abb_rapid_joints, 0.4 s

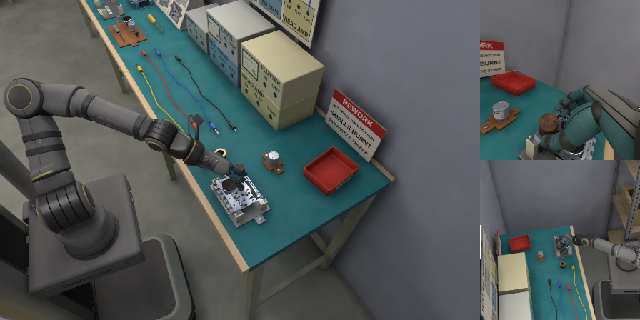R joints 82 -53 71 135 62 20 33, 479 -40 81, 60 11 -80, 35 -93 14, 42, tips 13 11 105, 18 66 106, 3 65 106. Torso joints 355. Base. Camera 312 -489 757, 22 56 -80, 93 -37 0
MoveAbsJ [82.4,-53.1,71.0,134.9,61.9,20.2,32.6], vmax, fine, tool0;
g_MoveTo 42.3;
Set_thumb [12.6,10.9,104.7];
Set_index [17.9,66.3,105.5];
Set_middle [3.4,65.3,105.5];
Set_torso [354.8];
Set_base [0.0,0.0,0.0];

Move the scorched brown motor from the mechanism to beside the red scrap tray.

MoveAbsJ [84.6,-51.7,75.2,134.1,63.3,16.9,32.6], vmax, fine, tool0;
g_MoveTo 28.0;
Set_thumb [12.6,17.0,104.7];
Set_index [17.8,57.5,105.5];
Set_middle [3.4,56.1,105.5];
